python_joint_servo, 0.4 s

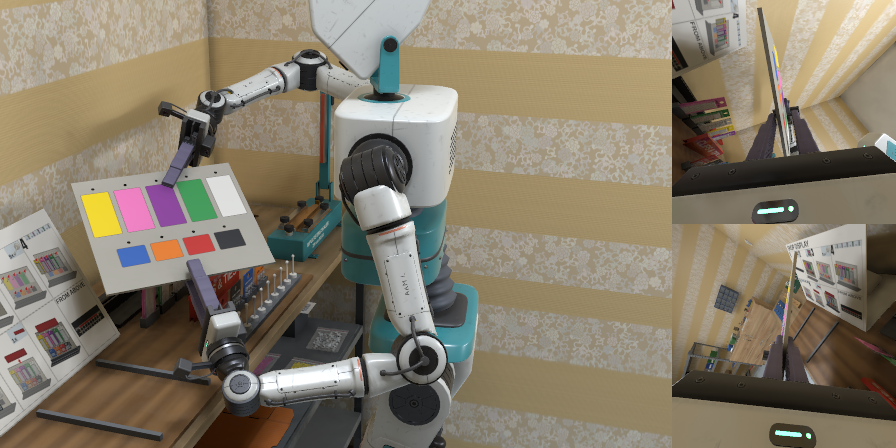R joints 105 33 -108 96 -19 31 2, 484 86 1128, 2 91 -40, 33 -39 -86, 6. L joints -23 14 23 101 144 -75 -15, 373 256 1019, 55 -67 50, -32 38 87, 30. Torso joints 393. Base. Camera -162 1564 1623, 19 -92 -34, -98 -21 1
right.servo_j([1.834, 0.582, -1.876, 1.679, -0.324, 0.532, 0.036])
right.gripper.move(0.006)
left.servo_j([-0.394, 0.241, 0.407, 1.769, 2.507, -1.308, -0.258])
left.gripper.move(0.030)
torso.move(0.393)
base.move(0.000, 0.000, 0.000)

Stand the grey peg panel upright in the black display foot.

right.servo_j([1.840, 0.587, -1.861, 1.647, -0.337, 0.591, 0.002])
right.gripper.move(0.000)
left.servo_j([-0.433, 0.308, 0.489, 1.683, 2.499, -1.444, -0.325])
